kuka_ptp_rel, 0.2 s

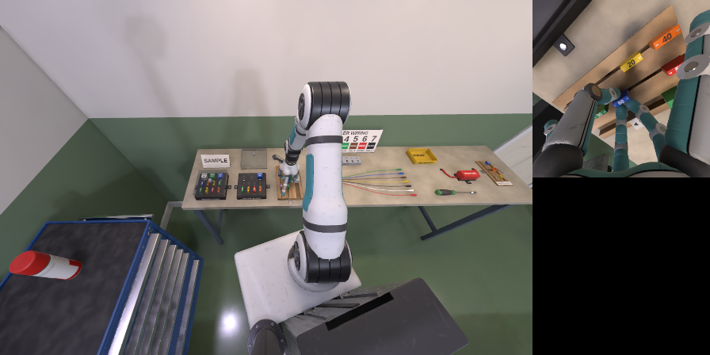R joints 18 42 111 0 27 90, 525 -147 895, 0 0 -100, -32 -95 0, 16, tips 0 -16 146, 113 -36 129, 10 13 147, -9 13 147, -111 -36 131. Torso joints 787. Base. Camera 12 162 1723, 55 -19 -81, -33 -94 0

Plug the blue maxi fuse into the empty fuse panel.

PTP_REL {A1 -0.03, A2 0.02, A3 0.07, A4 0.00, A5 -0.10, A6 0.03}
GRIP(7.4)
SET_thumb({thumb_x 0.0, thumb_y 2.0, thumb_z 0.0})
SET_middle({middle_x -0.6, middle_y -1.0, middle_z 0.0})
SET_ring({ring_x 0.7, ring_y -1.0, ring_z 0.0})
